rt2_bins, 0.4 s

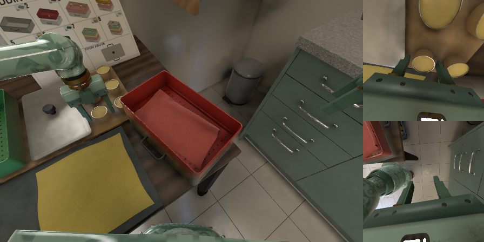R 414 -307 991, 12 13 -99, 71 -71 -1, 51. L 494 286 804, -15 -10 -98, 56 -83 -1, 65. Base. Head 2 57. Camera 185 3 1248, 55 2 -84, 4 -100 0

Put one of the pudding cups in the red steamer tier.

0 128 128 128 128 128 128 138 128 128 126 128 128 128 134 128 128 128 128 128
